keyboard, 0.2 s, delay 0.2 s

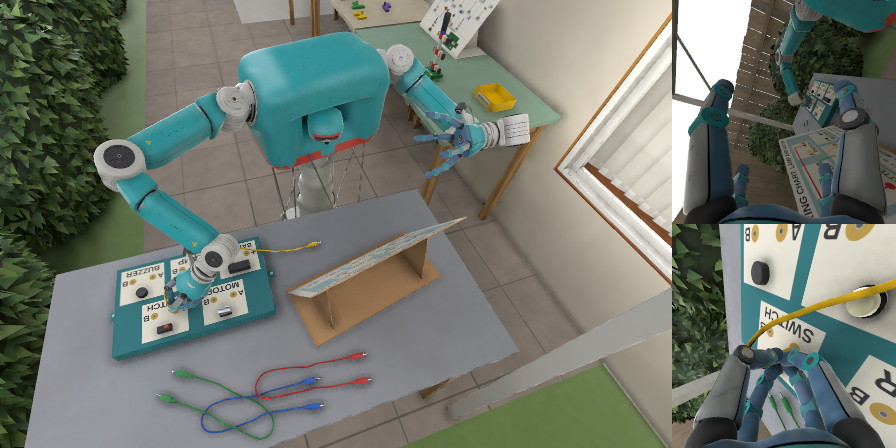R -387 817 346, -65 70 -30, 76 55 -35, 3, tips 0 -10 121, 3 0 121, 0 6 122, -14 0 122. L 240 519 623, -97 7 -22, -17 42 89, 126, tips 0 73 123, 73 0 123, 0 -73 123, -73 0 123. Base. Camera 880, 2 80 60, 100 -3 0

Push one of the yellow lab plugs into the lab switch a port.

R> f4 x3
